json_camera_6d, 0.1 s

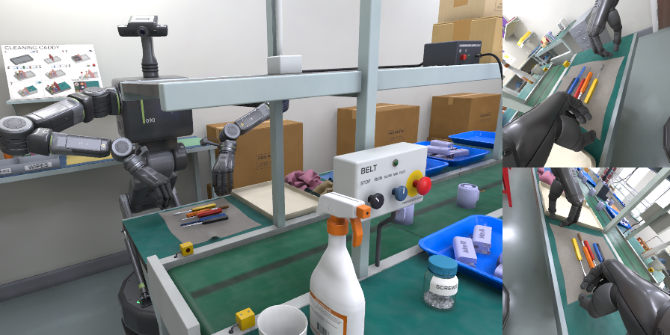R -304 124 1173, 8 96 26, 96 -1 -26, 9, tips 16 37 122, 21 60 124, 4 62 124, -12 64 122, -28 67 109. L -113 86 1285, 4 97 24, 22 -24 95, 20, tips 16 -29 125, 21 -64 126, 4 -64 126, -13 -65 122, -28 -66 109. Base. Camera 461, -5 -96 -27
{"right": {"position": [-0.304, 0.124, 1.173], "rotation": [0.252, -0.275, 0.928, 0.964, -0.011, -0.265], "gripper": 0.009, "thumb": [0.016, 0.037, 0.122], "index": [0.021, 0.060, 0.124], "middle": [0.004, 0.062, 0.124], "ring": [-0.012, 0.064, 0.122], "little": [-0.028, 0.067, 0.109]}, "left": {"position": [-0.113, 0.086, 1.285], "rotation": [-0.975, -0.011, 0.221, 0.217, -0.239, 0.946], "gripper": 0.020, "thumb": [0.016, -0.029, 0.125], "index": [0.021, -0.064, 0.126], "middle": [0.004, -0.064, 0.126], "ring": [-0.013, -0.065, 0.122], "little": [-0.028, -0.066, 0.109]}, "base": [0.000, 0.000, 0.000]}

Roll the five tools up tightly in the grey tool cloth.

{"right": {"position": [-0.301, 0.127, 1.184], "rotation": [0.235, -0.276, 0.932, 0.969, -0.015, -0.248], "gripper": 0.019, "thumb": [0.015, 0.030, 0.125], "index": [0.021, 0.064, 0.125], "middle": [0.004, 0.064, 0.125], "ring": [-0.012, 0.064, 0.122], "little": [-0.028, 0.067, 0.109]}, "left": {"position": [-0.114, 0.088, 1.287], "rotation": [-0.971, -0.018, 0.240, 0.237, -0.241, 0.941], "gripper": 0.020, "thumb": [0.015, -0.029, 0.125], "index": [0.021, -0.064, 0.126], "middle": [0.004, -0.064, 0.126], "ring": [-0.013, -0.064, 0.122], "little": [-0.028, -0.066, 0.109]}, "base": [0.000, 0.000, 0.000]}
